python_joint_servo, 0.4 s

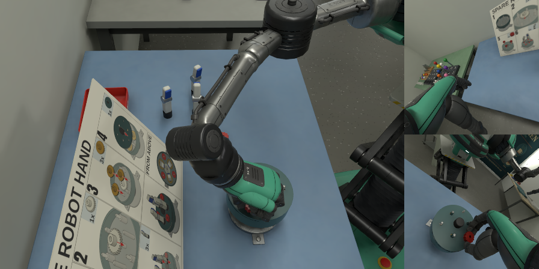R joints 99 23 -86 45 122 -105 -109, 572 -150 109, 0 1 -100, -72 69 1, 21, tips 15 28 124, 24 64 125, 6 64 126, -10 41 66, -22 39 59. L joints 86 49 -50 112 59 -98 50, 542 178 242, 0 0 -100, -100 0 0, 96, tips 15 12 123, 21 -106 124, 4 -106 125, -12 -107 122, -28 -104 102. Torso joints 194. Base. Camera 849 8 686, -42 -46 -78, -75 66 2
right.servo_j([1.724, 0.404, -1.508, 0.792, 2.126, -1.829, -1.906])
right.gripper.move(0.021)
right.move_thumb(0.015, 0.028, 0.124)
right.move_index(0.024, 0.064, 0.125)
right.move_middle(0.006, 0.064, 0.126)
right.move_ring(-0.010, 0.041, 0.066)
right.move_little(-0.022, 0.039, 0.059)
left.servo_j([1.502, 0.847, -0.880, 1.953, 1.037, -1.712, 0.865])
left.gripper.move(0.096)
left.move_thumb(0.015, 0.012, 0.123)
left.move_index(0.021, -0.106, 0.124)
left.move_middle(0.004, -0.106, 0.125)
left.move_ring(-0.012, -0.107, 0.122)
left.move_little(-0.028, -0.104, 0.102)
torso.move(0.194)
base.move(0.000, 0.000, 0.000)

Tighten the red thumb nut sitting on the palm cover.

right.servo_j([1.727, 0.484, -1.529, 0.904, 2.165, -1.714, -1.754])
right.gripper.move(0.003)
right.move_thumb(0.018, 0.052, 0.116)
right.move_index(0.022, 0.054, 0.121)
right.move_middle(0.005, 0.052, 0.120)
right.move_ring(-0.010, 0.041, 0.063)
right.move_little(-0.021, 0.039, 0.057)
left.servo_j([1.499, 0.847, -0.882, 1.956, 1.036, -1.710, 0.867])
torso.move(0.196)
